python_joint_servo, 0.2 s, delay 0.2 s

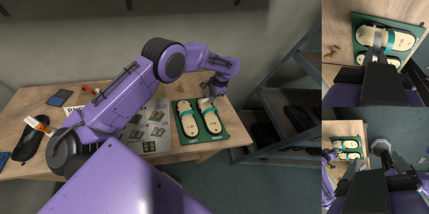R joints 156 50 57 97 80 136 -151, 420 -261 449, 0 0 -100, -62 -78 0, 94. L joints 119 -11 21 59 5 -73 -1, 605 45 131, 0 0 -100, -75 -66 0, 19. Torso joints 825. Base. Head 34 55. Camera 110 39 650, 47 32 -82, 56 -83 0
right.servo_j([2.720, 0.868, 0.999, 1.692, 1.401, 2.374, -2.641])
right.gripper.move(0.094)
left.servo_j([2.082, -0.194, 0.369, 1.030, 0.092, -1.266, -0.016])
left.gripper.move(0.019)
torso.move(0.825)
base.move(0.000, 0.000, 0.000)
head.move(0.594, 0.965)

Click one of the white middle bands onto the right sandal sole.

right.servo_j([2.721, 0.870, 0.999, 1.693, 1.401, 2.374, -2.641])
left.servo_j([2.024, -0.228, 0.363, 0.964, 0.095, -1.268, 0.003])
left.gripper.move(0.000)
head.move(0.593, 0.963)
